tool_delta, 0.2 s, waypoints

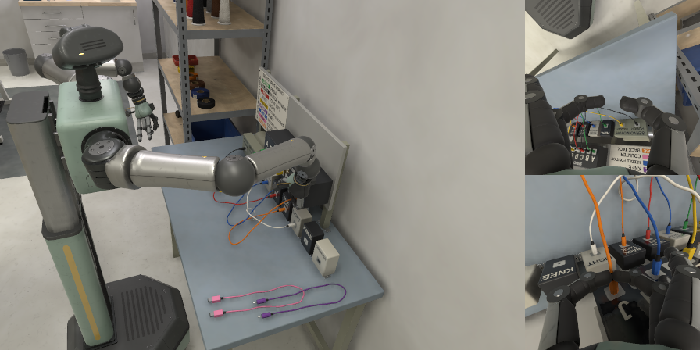R 175 837 1018, -7 91 41, -32 -41 86, 0, tips 0 -10 130, 23 78 145, 0 7 133, -23 78 145. L -445 866 1487, 36 92 -14, 15 9 98, 18, tips 0 19 129, 23 -101 131, 0 -17 130, -23 -96 135. Base. Camera 1020, 4 59 81, 100 -8 0

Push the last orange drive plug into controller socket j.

R485502497501498500500t500515489i500500500m500477482r500500500 L500500500t500499499i500497497m500500500r500495496 B501500500
